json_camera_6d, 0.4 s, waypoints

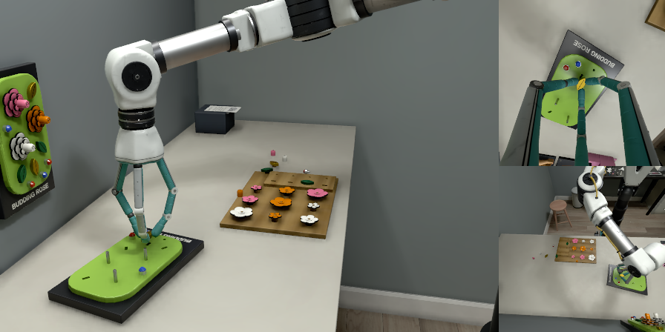R -186 122 888, 1 94 35, 90 14 -41, 15, tips 0 -15 199, 12 7 199, -13 6 199. Base. Camera 1260, -1 -94 -35
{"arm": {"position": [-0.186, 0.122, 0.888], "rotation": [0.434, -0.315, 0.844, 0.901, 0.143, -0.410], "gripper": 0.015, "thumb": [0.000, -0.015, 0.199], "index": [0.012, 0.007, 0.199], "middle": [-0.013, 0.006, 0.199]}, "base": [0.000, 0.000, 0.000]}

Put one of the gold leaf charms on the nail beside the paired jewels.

{"arm": {"position": [-0.185, 0.126, 0.900], "rotation": [0.427, -0.316, 0.847, 0.904, 0.139, -0.404], "gripper": 0.001, "thumb": [0.000, -0.007, 0.197], "index": [0.004, 0.000, 0.196], "middle": [-0.006, 0.001, 0.196]}, "base": [0.000, 0.000, 0.000]}
